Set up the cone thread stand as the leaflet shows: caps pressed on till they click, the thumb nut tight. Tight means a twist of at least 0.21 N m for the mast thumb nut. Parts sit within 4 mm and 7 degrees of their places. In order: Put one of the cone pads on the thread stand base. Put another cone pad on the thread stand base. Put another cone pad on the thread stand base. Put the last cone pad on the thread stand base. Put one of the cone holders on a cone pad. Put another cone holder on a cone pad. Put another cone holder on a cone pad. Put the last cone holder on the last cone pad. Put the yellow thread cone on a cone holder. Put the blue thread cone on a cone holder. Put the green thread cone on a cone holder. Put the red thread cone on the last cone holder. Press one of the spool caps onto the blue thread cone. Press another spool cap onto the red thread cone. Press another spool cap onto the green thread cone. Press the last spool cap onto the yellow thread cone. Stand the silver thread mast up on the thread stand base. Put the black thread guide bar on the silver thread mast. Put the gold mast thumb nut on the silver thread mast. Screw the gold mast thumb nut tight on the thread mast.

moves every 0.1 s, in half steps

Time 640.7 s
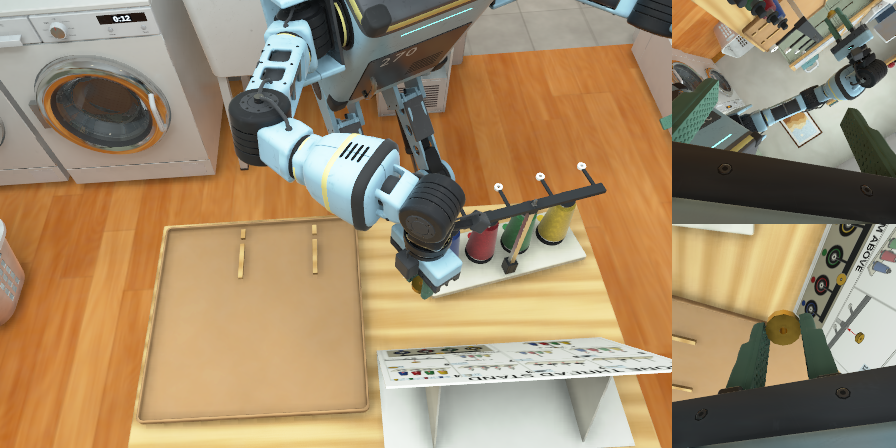C556 R520705359500600500558500418028e459657405 L626674416409538484481427434110e645674491

R541480519502462500500
R541478519500462500500
R540478521500462500500
R542478521500462500500
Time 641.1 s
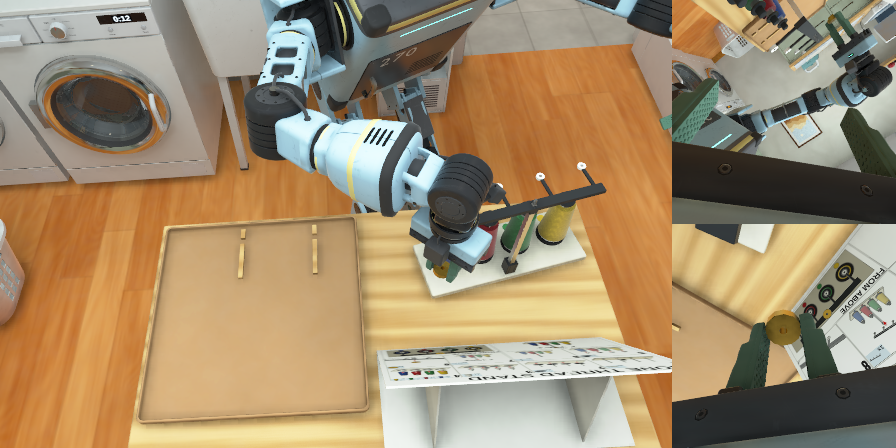C556 R529700363500600500579500438028e465654405 L626674416409538484481427434110e645674491

R540480521500462500500
R540478521500462500500
R540478521502462500500
R540478521502462500500
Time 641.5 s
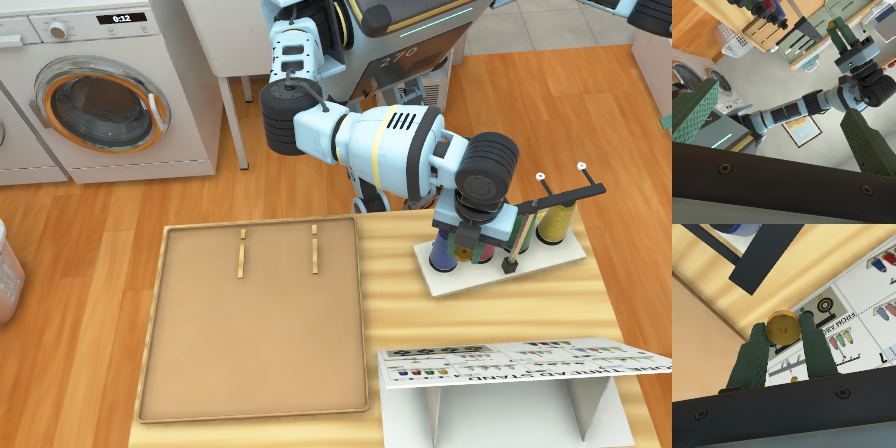C556 R538696368500600500593500464028e472652405 L626674416409538484481427434110e645674491

R538480521500464502500
R541480519500464500500
R541478519500462500500
R540480521500462500500
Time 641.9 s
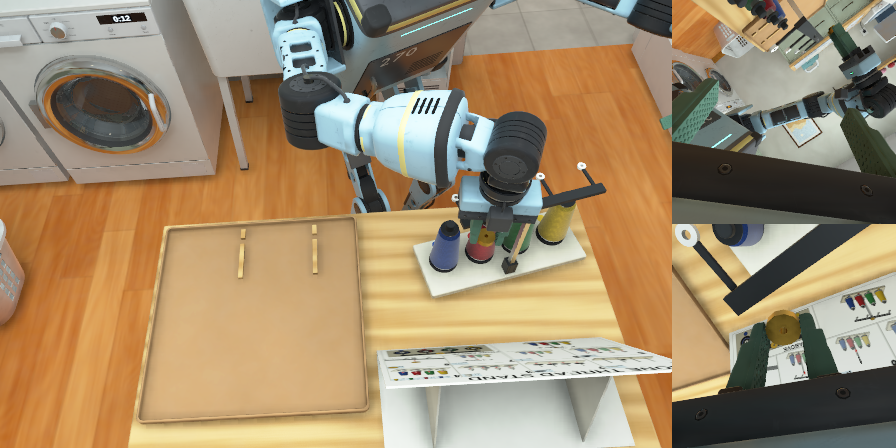C556 R547691372500600500600500491028e479650406 L626674416409538484481427434110e645674491

R540478521500462500500
R540478521500462500500
R540478521500462502500
R540480521500462502500
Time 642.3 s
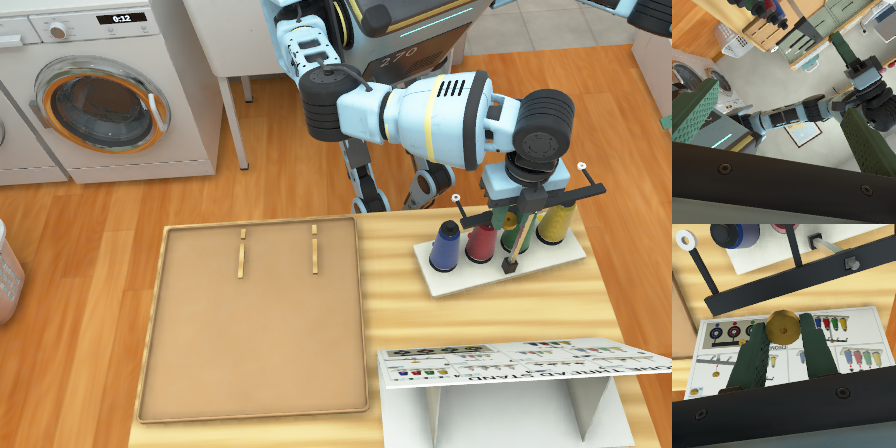C556 R555687377500600500598500520028e488648409 L626674416409538484481427434110e645674491

R540478521500462500500
R540478521500462500500
R540478521500462500500
R538480521500462500500
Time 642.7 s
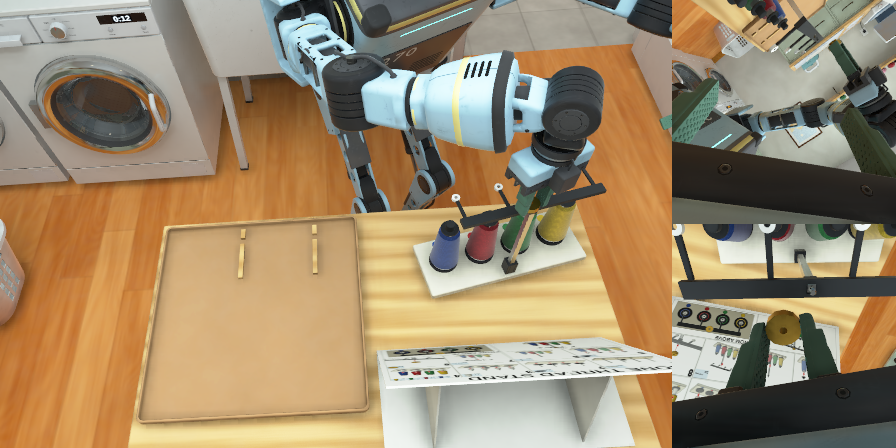C556 R564682382500600500588500548028e497647412 L626674416409538484481427434110e645674491

R537486519500462500500
R533494517500464500500
R525508514500462502500
R517518509500464502500
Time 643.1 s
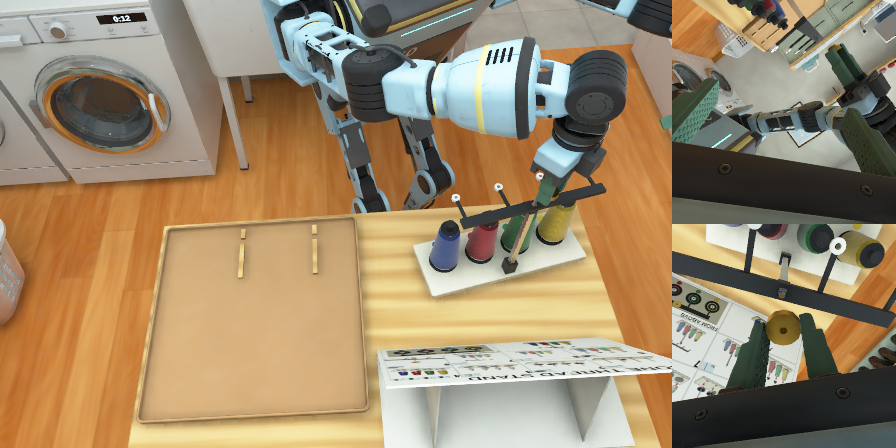C556 R571681385500600500571500571028e503646415 L626674416409538484481427434110e645674491

R510524505500470500500
R504522502500476500500
R500514500500486500500
hold
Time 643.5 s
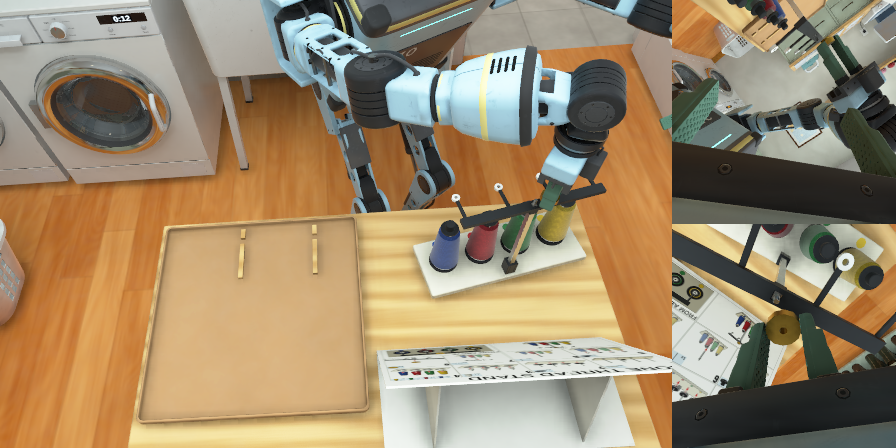C556 R573685386500600500557500582028e504649414 L626674416409538484481427434110e645674491

hold
R500500500
R498500502e496494500
R483504507e477492490
R471506514
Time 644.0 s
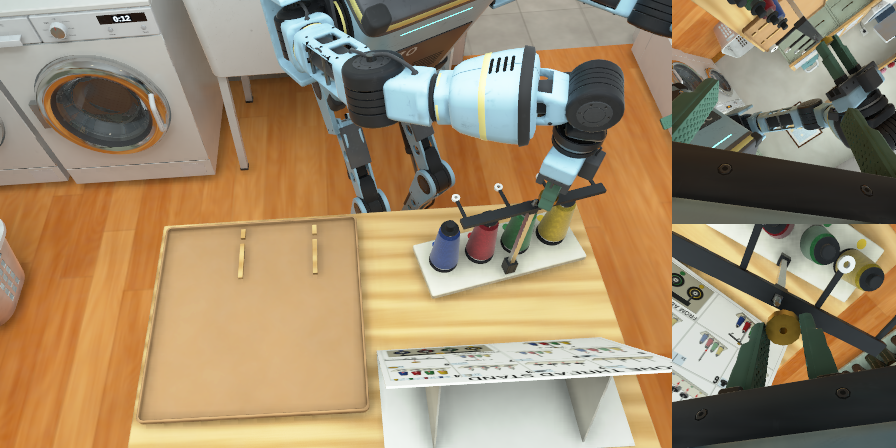C556 R571686387500600499557501582028e501648414 L626674416409538484481427434110e645674492

R477510510
R494514504502500500500
R502518500
R502518500
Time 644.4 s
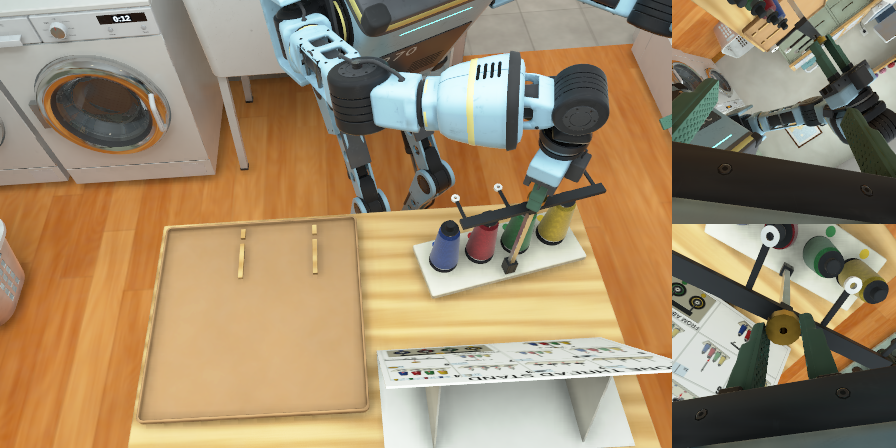C556 R568688388500600500557500582028e497649411 L626674416409538484481427434110e645674492

hold
hold
hold
hold
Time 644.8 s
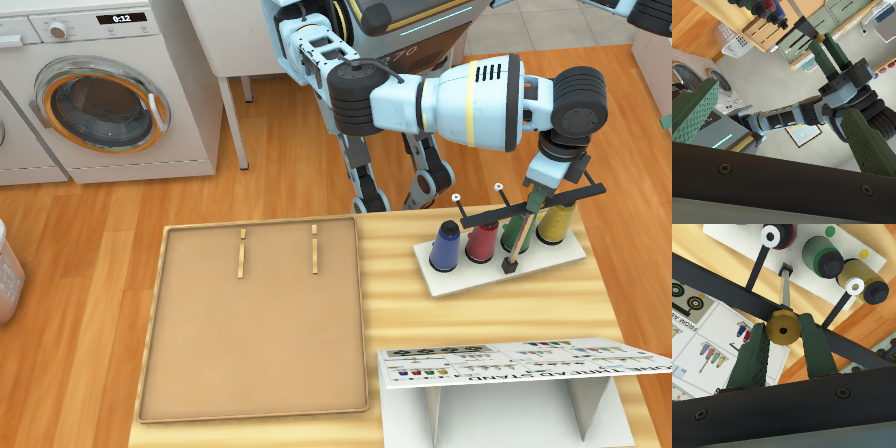C556 R569689388500600500557500582028e497649411 L626674416409538484481427434110e645674492

R498506498500544500500
R498506498498590500500
R498506498498608498500
R498506498498608498500
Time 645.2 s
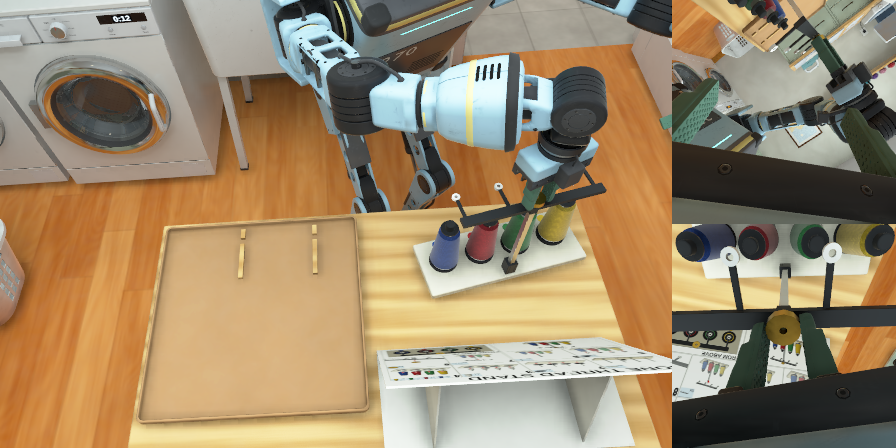C556 R568689388500600500594500534028e497649411 L626674416409538484481427434110e645674492

R498506498498608498500
R498506498498610498500e496490502
R498506498498608498500
R498506498498608498500
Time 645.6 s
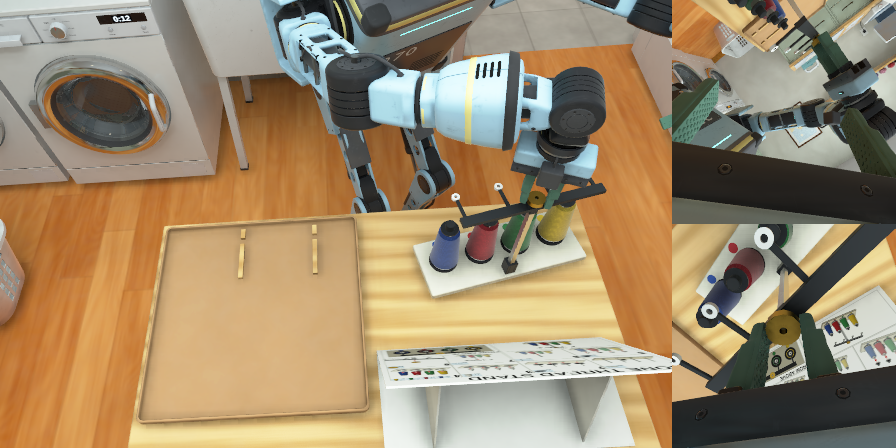C556 R568689388500600500590500456028e496647412 L626674416409538484481427434110e645674492

R498506498498610498500
R498506498498608498500e496490502
R498506500496608498500
R500506500496610498500
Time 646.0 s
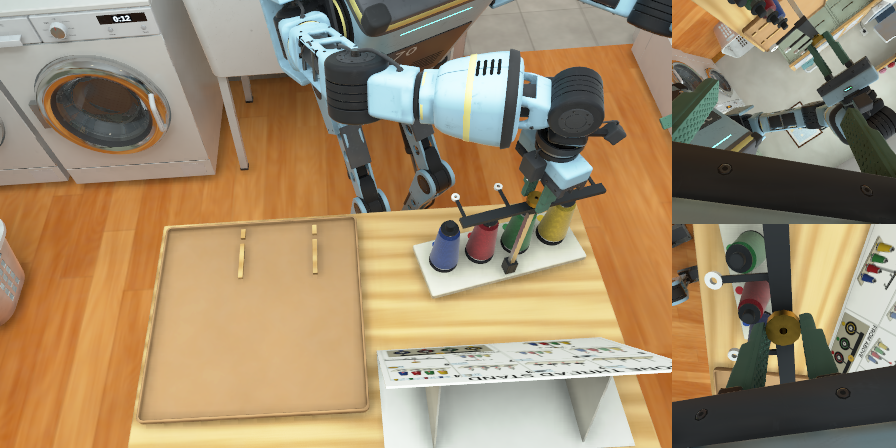C556 R568689389500600500530500405028e496645412 L626674416409538484481427434110e645674492

R500506500498608498500
R500506498498608498500e500488504
R500506498496610498500
R500506498496610500500
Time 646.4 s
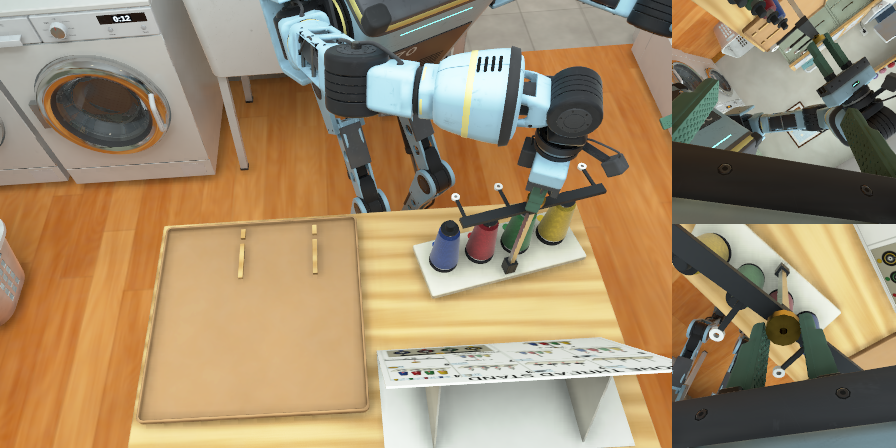C556 R568689389501600501452501412028e495643413 L626674416409538484481427434110e645674492

R500506498496610500500
R500506498496610500500e503482508
R500506498498608500500
R500506498498608500500
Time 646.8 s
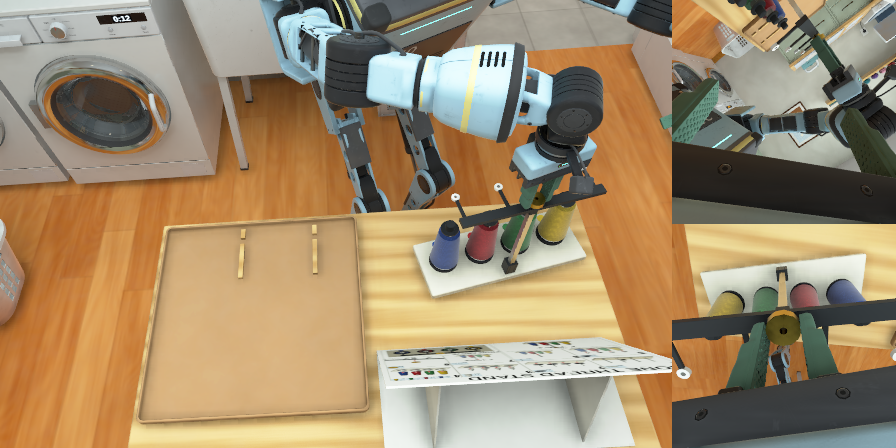C556 R568689389501600501407501464028e496639415 L626673416409538484481427434110e645674492

R500504498498610500500
R502504498498610500500
R502504498496608500500e507482513
R500504498496608500500
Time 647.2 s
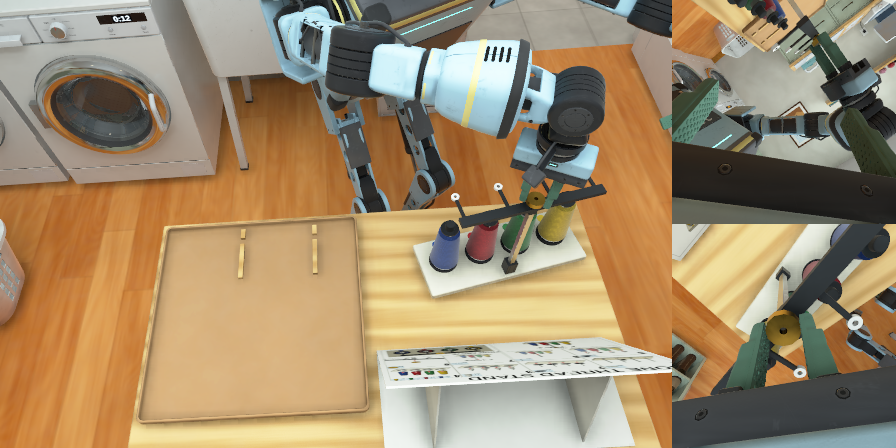C556 R568689389500600500414500551028e497637417 L626674416409538484481427434110e645674492

R500504496498610498500
R500504494498602498500
R502504496498564498500
R502504498498524500500
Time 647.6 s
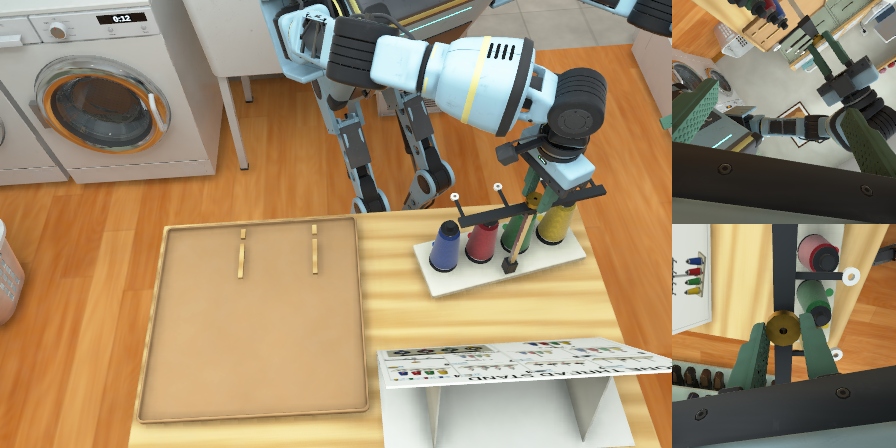C556 R568689389500600501456499590028e498634418 L626674416409538484481427434110e645674492

hold
hold
R500504498498500498514
hold
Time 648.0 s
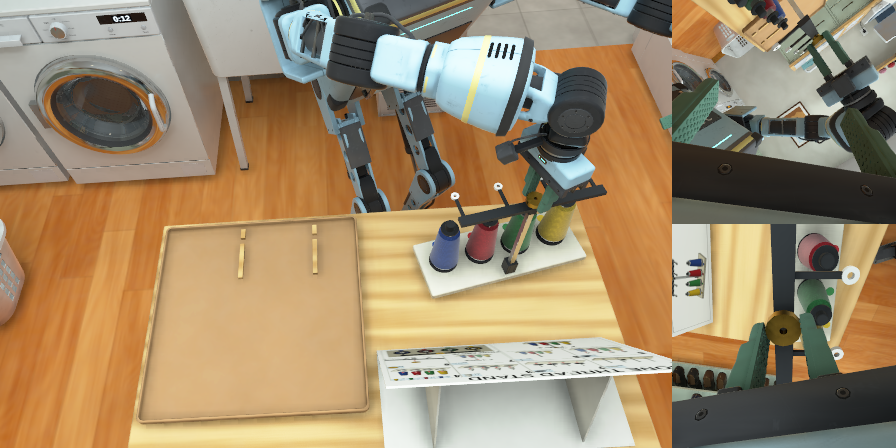C556 R569690389500600501457500590036e498634418 L626674416409538484481427434110e645674492

hold
R500500498
R500498498500492500500
R500500500500456502500
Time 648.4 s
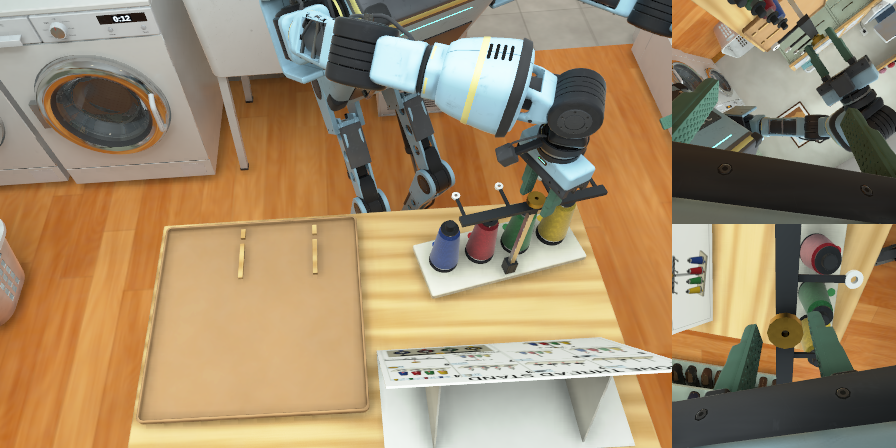C556 R569690388500600500451500587042e498634418 L626674416409538484481427434110e645674492

R500502500500416502500
R500500500502396502500
R500500500502392502500e498510494
R502500502502392502500
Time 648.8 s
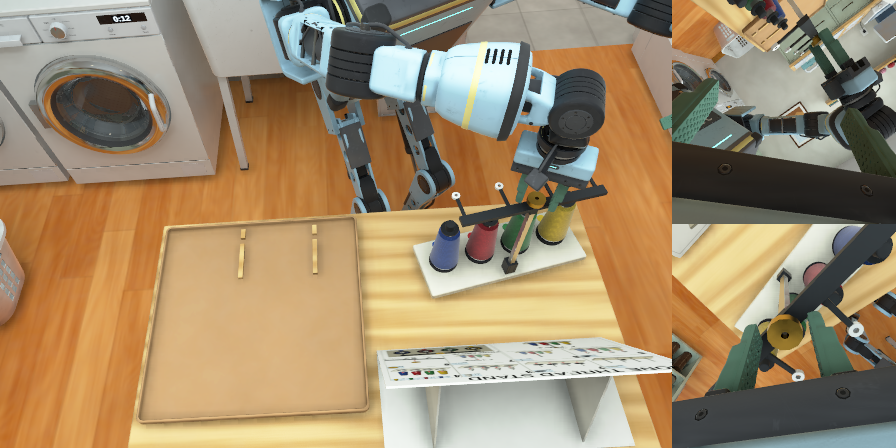C556 R569690388500600500404500530042e497637416 L626674416409538484481427434110e645674492

R502500502502392502500
R500500500502392502500
R500502498502394502500
R500500500502392502500
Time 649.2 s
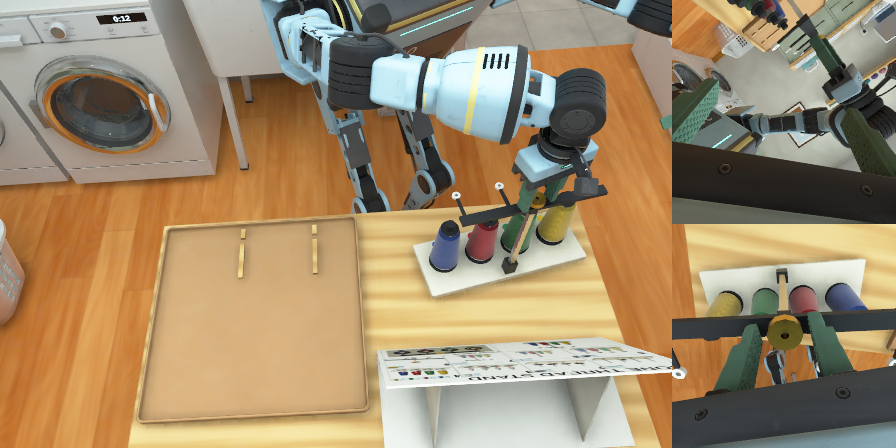C556 R569690388500600500413500451042e497640415 L626674416409538484481427434110e645674492

R500500500502392502500
R500500500502392500500
R500500500502392500500e498506496
R502502502502394502500
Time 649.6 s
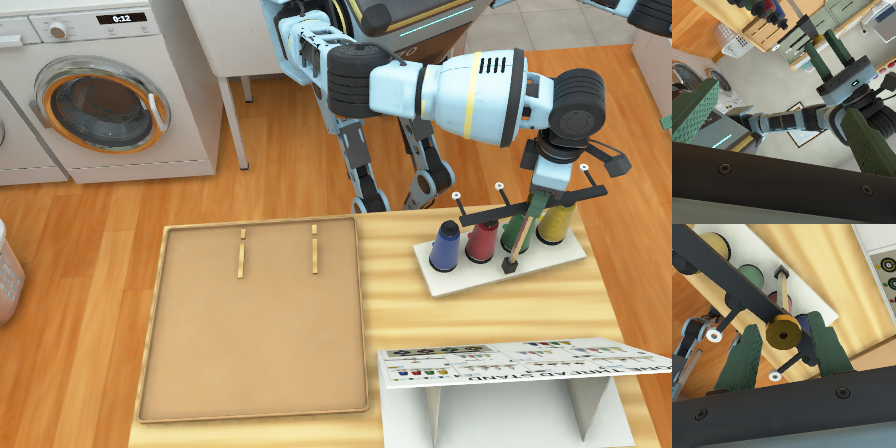C556 R568690388500600500475500403042e496643413 L626674416409538484481427434110e645674492

R502500502500392502500
R500500500502392502500
R500500500502392502500
R500502500502394502500
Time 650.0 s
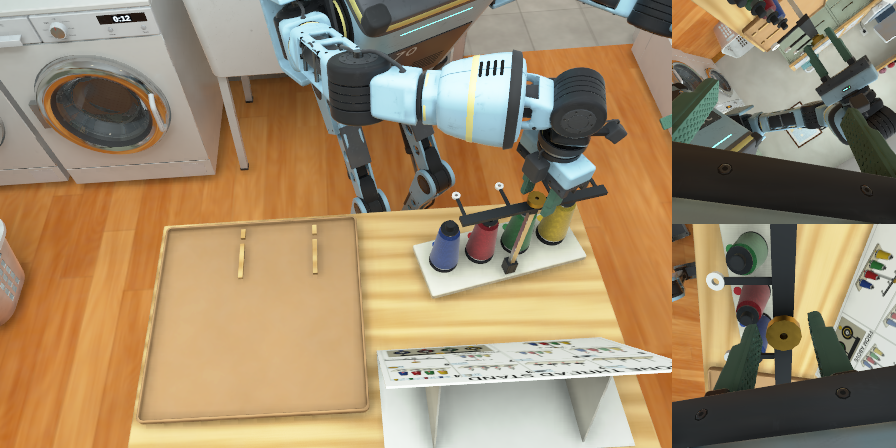C556 R569690389500600500552500415042e497645412 L626674416409538484481427434110e645674492

R500500500502392502500
R500498500502392502500
R500500500502394502500e502506498
R500502500502392502500
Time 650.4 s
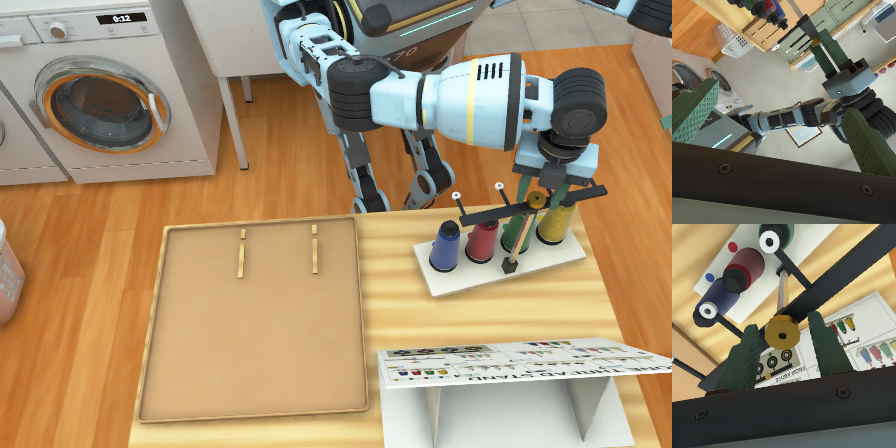C556 R569690389500600500598500479042e497648412 L626674416409538484481427434110e645674492

R500500500502392502500
R500500500502392502500
R500500500502392502500
R500500500502394502500
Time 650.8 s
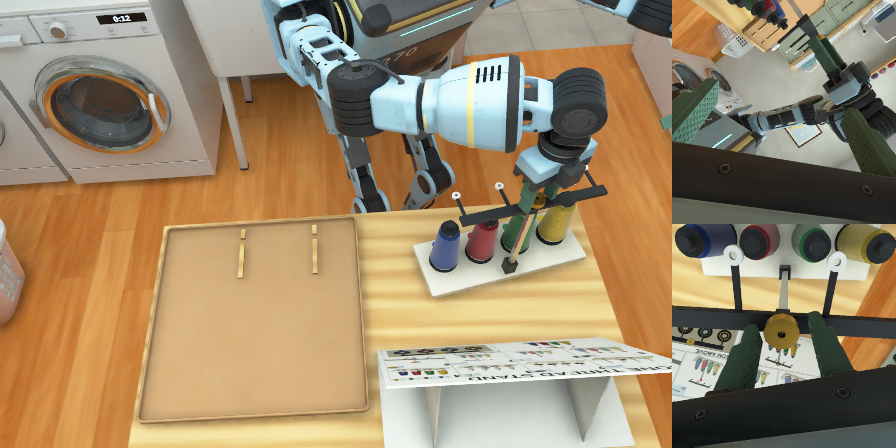C556 R569690389500600500583500556042e497650411 L626674416409538484481427434110e645674492

R500500500500402502500e500498500
R500500500500438500500
R500500500500478500500
hold
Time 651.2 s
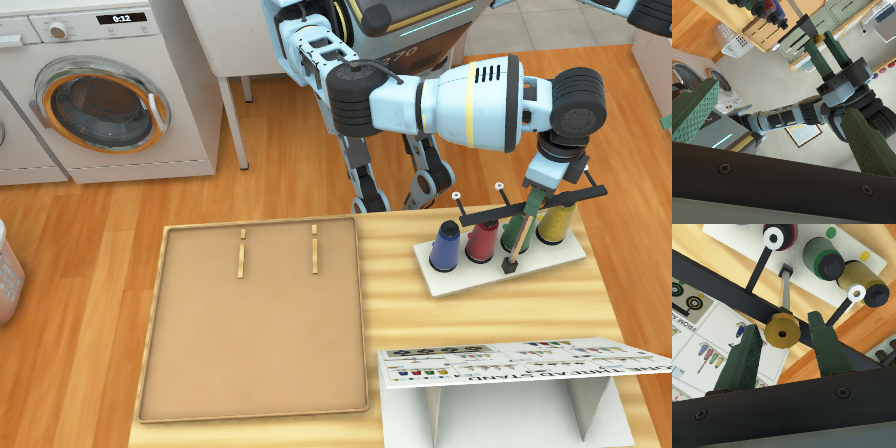C556 R569690389500600500556500583042e497650411 L626674416409538484481427434110e645674492

hold
hold
R500500502500500500460
R500500502500500500460
R500498500500500500460
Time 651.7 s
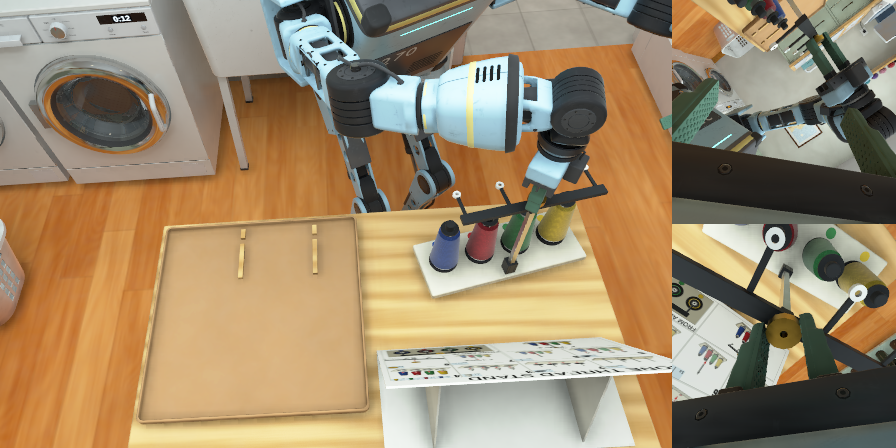C556 R569690389500600500556500583029e497650411 L626674416409538484481427434110e645674492

R500500500500500500471
R500500500500508500500
R498498500500544498500
R500500500500584498500
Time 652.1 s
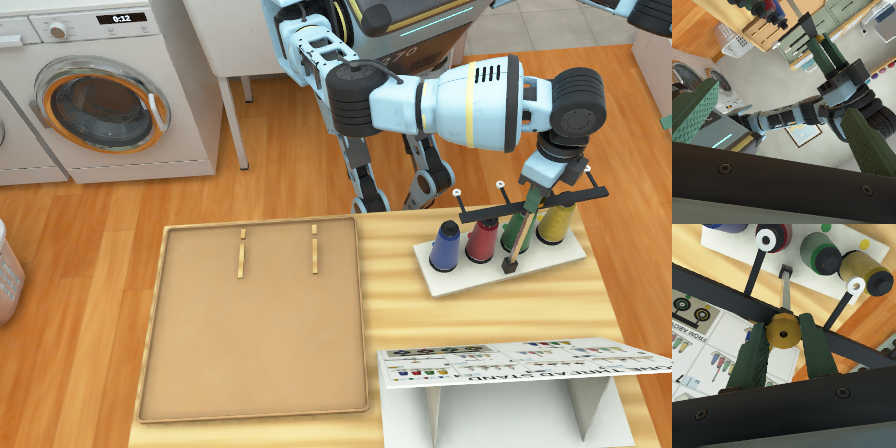C556 R568690389500600500573500568028e496650411 L626674416409538484481427434110e645674492

R500500500498604498500
R500500500498606498500
R500498500498608498500
R500498500498608498500
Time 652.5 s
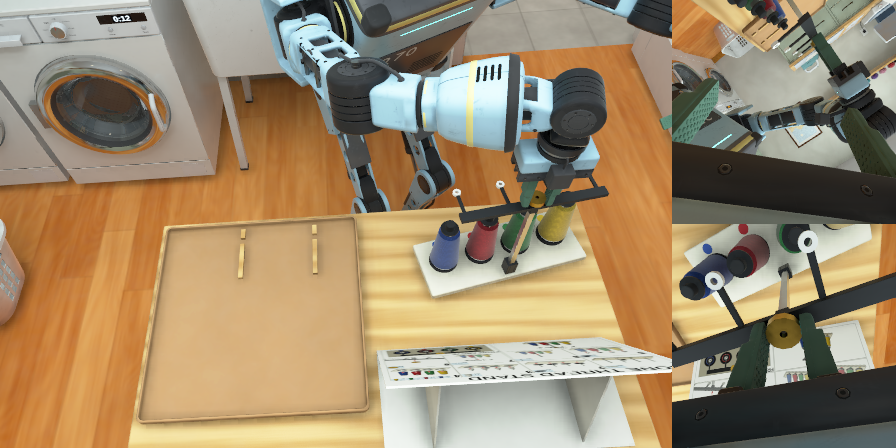C556 R568690389500600500600500495028e497649411 L626674416409538484481427434110e645674492

R500498500498606498500e500486504
R500498498496606498500
R500498498496608498500
R500498500498608496500
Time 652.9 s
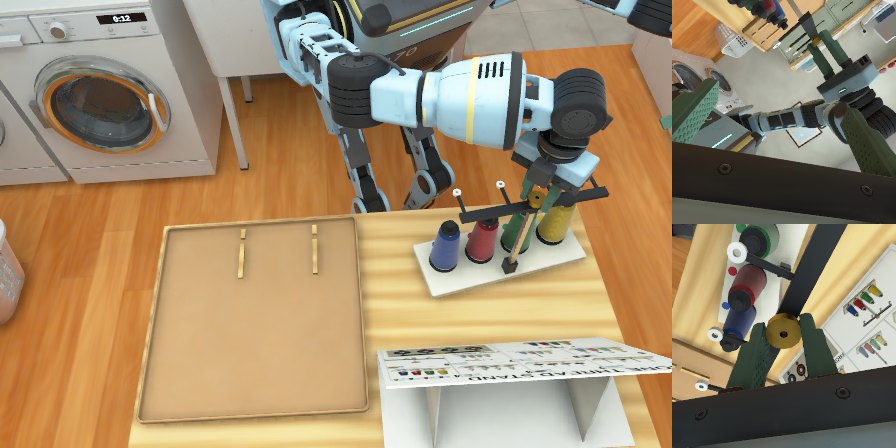C556 R568690389499600501566501425028e497646412 L626674416409538484481427434110e645674492

R502498500496608496500
R502498500496608498500e500484506
R500498498496608498500
R500498498496608498500
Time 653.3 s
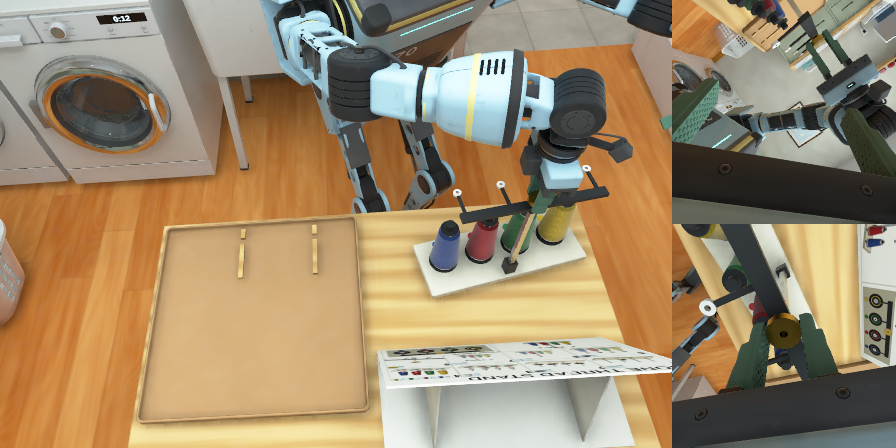C556 R568690389500600501491501400028e496644413 L626674416409538484481427434110e645674492

R500498498496608498500
R500498498496606498500
R500498498496606498500e499482508
R498498500496608500500
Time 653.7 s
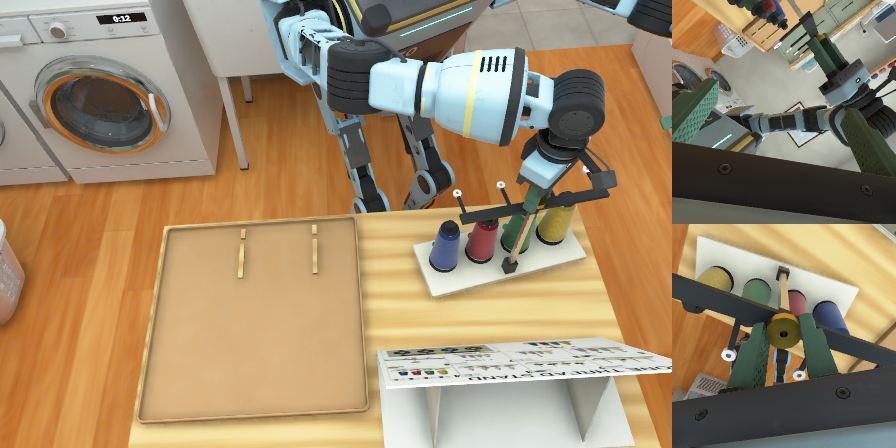C556 R568690389500600501422501437028e496642414 L626674416409538484481427434110e645674492

R498498500496608500500
R500498498498606500500
R500498498498606500500
R500498500496608500500e501480512
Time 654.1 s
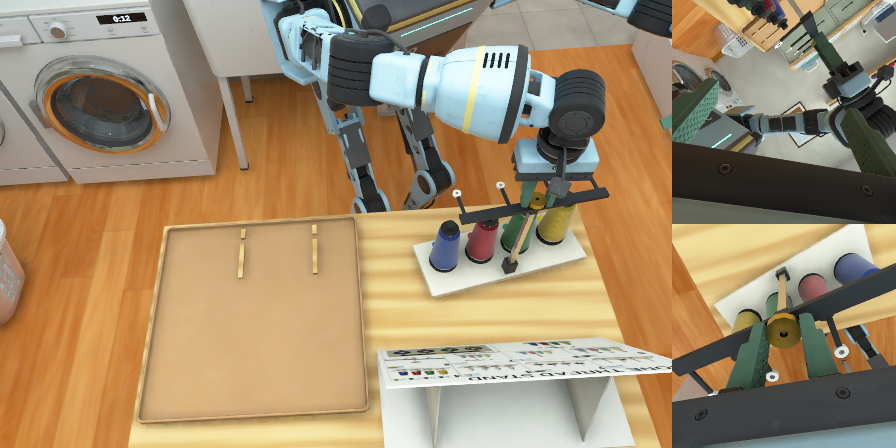C556 R569690389500600501401500512028e497639415 L626674416409538484481427434110e645674491

R498498500496608498500
R498498500498610498500
R500498498498608498500
R500498498498600498500
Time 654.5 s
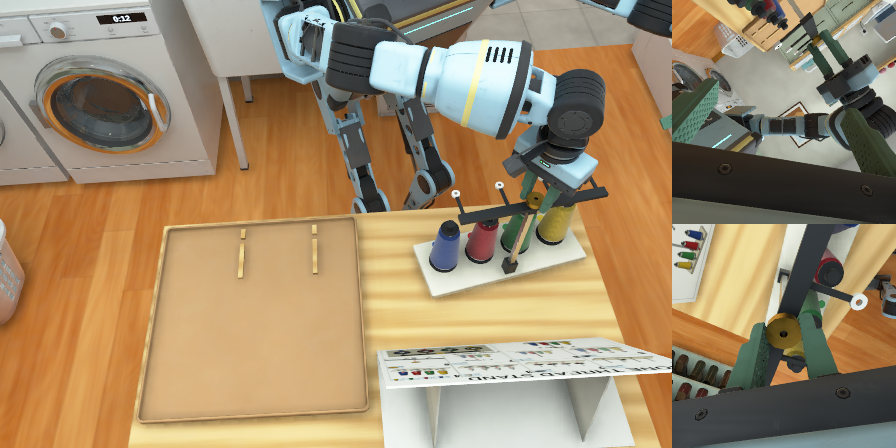C556 R568690389500600501440499580028e497636417 L626674416409538484481427434110e645674492

R500498498498562498500
R500498498498522500500
hold
R500498500
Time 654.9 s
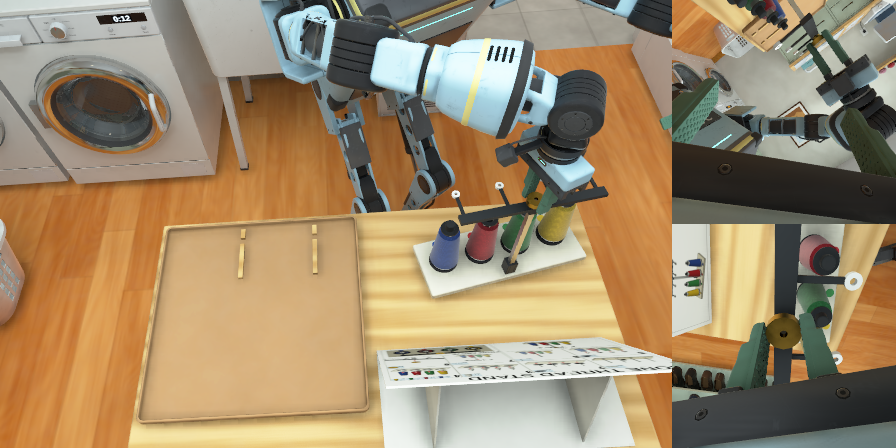C556 R568690389500600501456499590028e498635418 L626674416409538484481427434110e645674492

R500498500498500500514
hold
hold
hold
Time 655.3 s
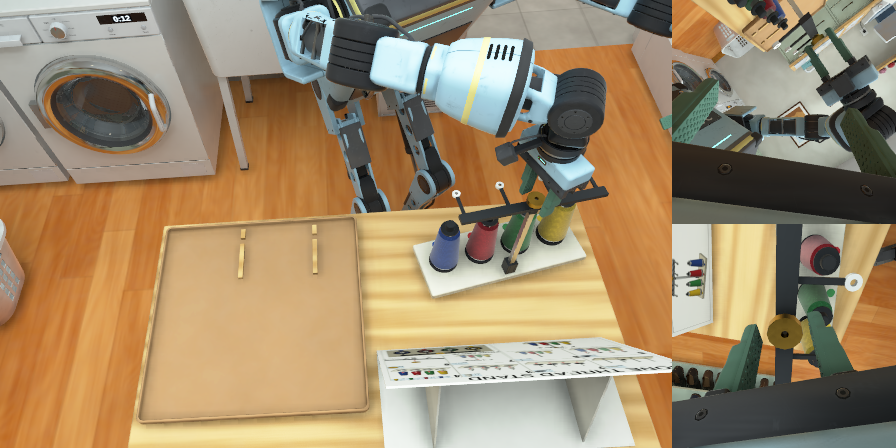C556 R568690389500600500456500590042e498635418 L626674416409538484481427434110e645674492

R500502500500492500500
R500500500500454500500
R500500500502416500500e496506496
R500502500502396502500
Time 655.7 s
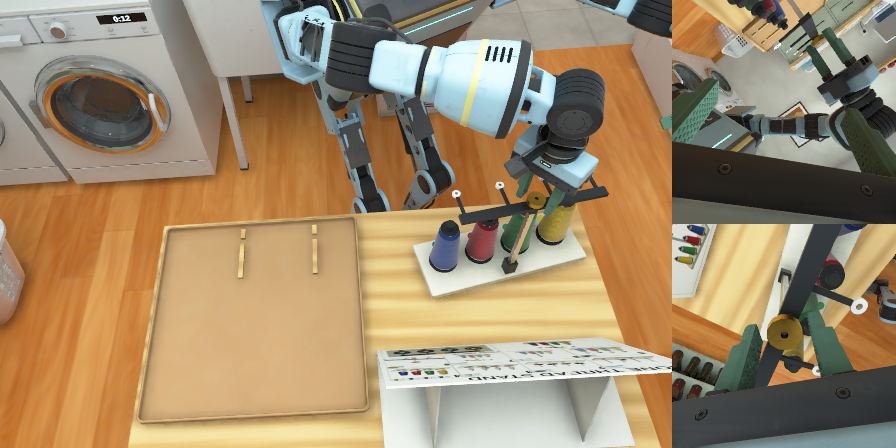C556 R568690389500600500423500564042e497636417 L626674416409538484481427434110e645674492

R502500500500394502500
R500500502502392502500
R500500502502394502500
R500500500502394502500
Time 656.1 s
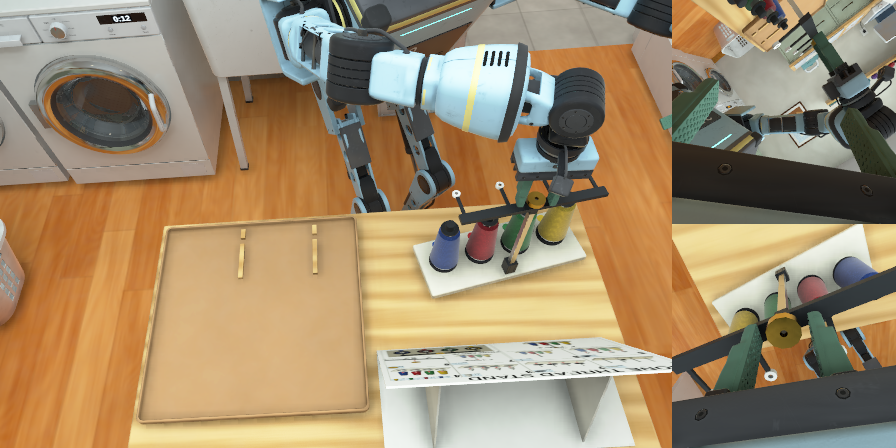C556 R568690389500600500401500489042e497639415 L626674416409538484481427434110e645674492

R500500500502394502500
R500500500502394502500
R502500500502394500500e498508496
R502502500502392500500
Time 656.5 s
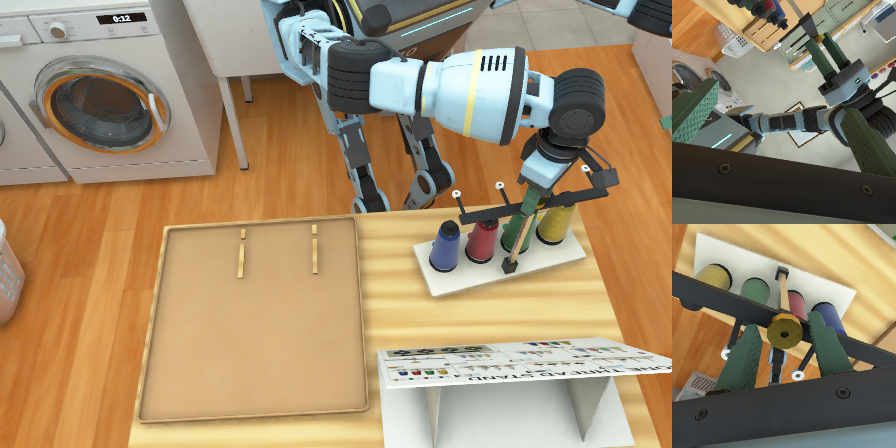C556 R568690389500600500439500421042e496642414 L626674416409538484481427434110e645674492

R500500500502392502500
R500500500500392502500
R500500500502392502500
R500500500502394502500
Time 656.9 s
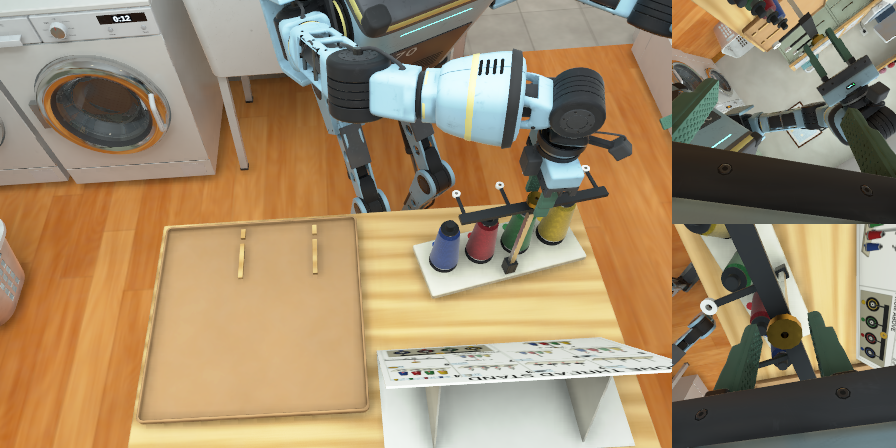C556 R568690389500600500515500401042e496644413 L626674416409538484481427434110e645674492

R500500500502392502500
R500500500502392502500e500504498
R500500500502394502500
R500500500502392502500
